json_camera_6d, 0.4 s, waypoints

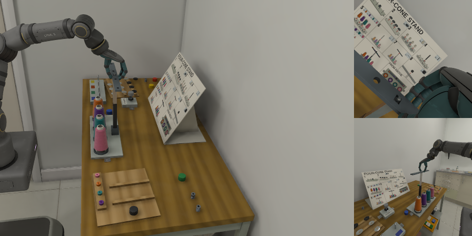R -235 -159 1199, -12 84 53, 96 -3 26, 18, tips 12 25 104, 18 55 105, 3 56 105. Base. Camera 780, 10 -86 -51
{"arm": {"position": [-0.235, -0.159, 1.199], "rotation": [-0.236, -0.545, 0.805, 0.965, -0.033, 0.260], "gripper": 0.018, "thumb": [0.012, 0.025, 0.104], "index": [0.018, 0.055, 0.105], "middle": [0.003, 0.056, 0.105]}, "base": [0.000, 0.000, 0.000]}

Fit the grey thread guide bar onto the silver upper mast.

{"arm": {"position": [-0.235, -0.155, 1.200], "rotation": [-0.236, -0.545, 0.805, 0.965, -0.034, 0.260], "gripper": 0.004, "thumb": [0.013, 0.039, 0.100], "index": [0.017, 0.045, 0.102], "middle": [0.003, 0.051, 0.104]}, "base": [0.000, 0.000, 0.000]}
